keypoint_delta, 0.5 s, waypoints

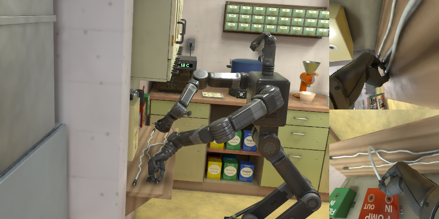R 3 651 2119, -59 14 80, -3 98 -19, 4, tips 17 33 124, 16 59 125, 6 45 62, -11 43 56, -22 42 51. L 8 781 1649, 9 73 -67, 99 0 13, 5, tips 15 -33 124, 16 -60 125, 7 -45 63, -10 -43 56, -22 -41 51. Base. Camera 794, 2 25 97, 100 -6 0

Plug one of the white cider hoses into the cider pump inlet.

R501500496497504497498496499t503531486i506471485m500500500r500500500l500500500 L500500500495501499505501501t502486495i502514495m500500500r500500500l500500500 B500500500
